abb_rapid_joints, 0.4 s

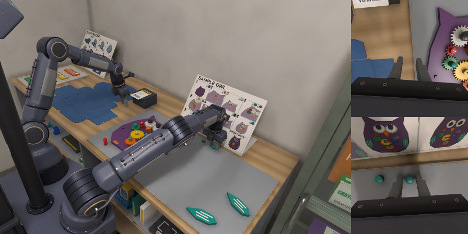R joints 7 67 12 37 -33 66 6, 721 -252 25, 21 0 -98, 0 -100 0, 29. L joints -8 32 -17 85 -10 50 -11, 562 265 112, 21 -4 -98, -17 -99 0, 29. Torso joints 507. Base. Camera -141 -694 799, 65 53 -55, 67 -74 7
T_ROB_R: MoveAbsJ [6.8,66.7,12.5,37.4,-33.4,65.7,5.6], vmax, fine, tool0;
T_ROB_R: g_MoveTo 28.8;
T_ROB_L: MoveAbsJ [-8.5,31.9,-16.5,85.4,-10.0,50.3,-11.1], vmax, fine, tool0;
T_ROB_L: g_MoveTo 29.0;
Set_torso [507.4];
Set_base [0.0,0.0,0.0];

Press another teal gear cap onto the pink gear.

T_ROB_R: MoveAbsJ [6.8,66.8,12.5,37.2,-33.3,65.9,5.5], vmax, fine, tool0;
T_ROB_R: g_MoveTo 0.0;
Set_base [0.0,-0.1,0.0];
